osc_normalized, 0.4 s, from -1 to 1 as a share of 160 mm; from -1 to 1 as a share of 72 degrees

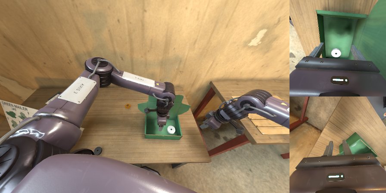R 497 -219 163, 9 18 -98, -89 46 0, 30. L 445 36 119, 1 0 -100, 96 28 1, 90. Base. Head 20 48. Camera 131 25 710, 63 23 -75, 34 -94 0

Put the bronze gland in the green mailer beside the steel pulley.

[0.000, 0.000, 0.000, 0.000, 0.000, 0.000, 0.45, -0.210, 0.644, 0.031, 0.001, 0.003, -0.019, -0.64, 0.000, 0.000, 0.000, 0.000, 0.000]
